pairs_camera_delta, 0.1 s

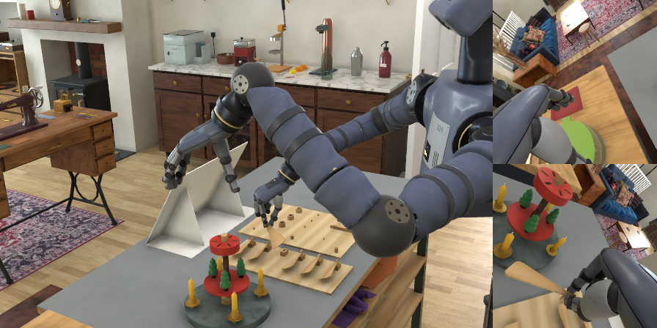R 62 171 1720, -1 92 39, -96 9 -25, 0, tips 15 37 124, 16 53 126, 7 44 67, -10 42 60, -22 40 54. L -76 35 1091, 3 94 35, 94 10 -34, 96, tips 15 12 123, 21 -106 124, 4 -106 125, -13 -107 122, -28 -104 102. Base. Camera 930, -3 -94 -35

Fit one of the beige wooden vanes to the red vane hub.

R: position x=-16 y=-9 z=-37 rotation rx=-0.1 ry=-13.8 rz=-4.4 grip=+1 thumb thumb_x=+1 thumb_y=+9 thumb_z=-3 index index_x=+2 index_y=-9 index_z=-4 middle middle_x=+0 middle_y=+1 middle_z=-3 ring ring_x=+0 ring_y=+1 ring_z=-3 little little_x=+0 little_y=+1 little_z=-2 | L: position x=+0 y=+0 z=+0 | base forward=+0 left=+0 turn_left=+0.0
